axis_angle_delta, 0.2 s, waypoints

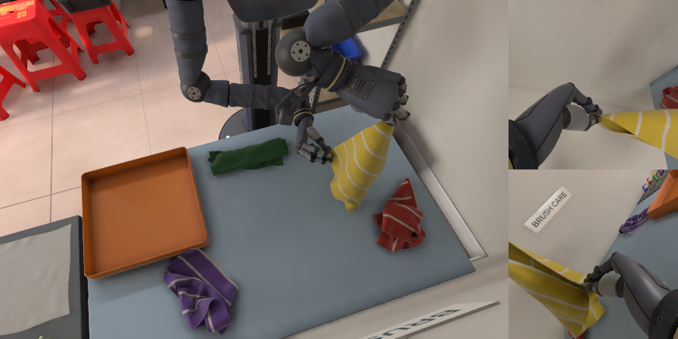R 501 22 144, 86 51 0, 51 -86 0, 0, tips 14 41 126, 26 49 125, 9 53 127, -9 40 58, -21 40 53. L 571 71 388, 3 72 -69, -87 -32 -37, 0, tips 15 -39 125, 25 -50 126, 7 -49 126, -10 -43 56, -22 -42 51. Base. Camera 829 -262 847, -44 10 -89, 28 96 -3

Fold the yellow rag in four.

right position: 0.0 -0.1 0.0; thumb: 0.2 2.1 -0.7; index: -0.4 -0.9 -0.4; middle: -0.3 -1.1 -0.5; ring: -0.1 0.1 -0.1; little: 0.0 0.1 -0.2
left position: 0.0 0.0 0.0; thumb: 0.1 -1.9 -0.7; index: -0.3 0.8 -0.3; middle: -0.1 0.8 -0.4; ring: -0.1 0.0 0.1; little: 0.1 0.1 0.1
base: 0.0 0.0 0.0
